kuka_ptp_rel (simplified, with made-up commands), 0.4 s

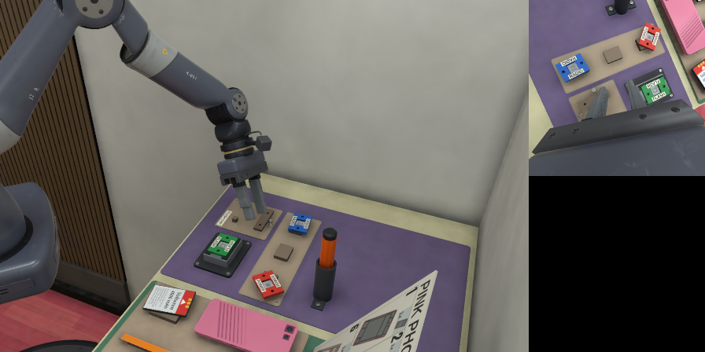R joints -3 51 82 -41 52 -98, 568 -90 64, 7 -52 -85, -79 -55 27, 36. Torso joints 524. Base. Camera 267 -829 714, 33 75 -57, 92 -39 1

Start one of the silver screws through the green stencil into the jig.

PTP_REL {A1 7.47, A2 2.42, A3 -11.20, A4 28.15, A5 4.36, A6 -28.50}
